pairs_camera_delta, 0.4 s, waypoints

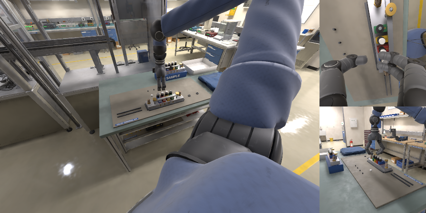R 4 -141 802, 1 72 69, 14 69 -71, 24, tips 0 -25 159, 15 22 160, -15 22 160. Base. Head -48 44. Camera 585, 0 -72 -70

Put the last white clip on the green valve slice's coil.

position x=-59 y=+2 z=+57 rotation rx=+0.4 ry=+9.7 rz=+10.4 grip=-1 thumb thumb_x=+0 thumb_y=+1 thumb_z=+0 index index_x=+0 index_y=+0 index_z=+0 middle middle_x=+0 middle_y=+0 middle_z=+0 | base forward=+0 left=+0 turn_left=+0.0 | head pan=+0.1 tilt=+0.0
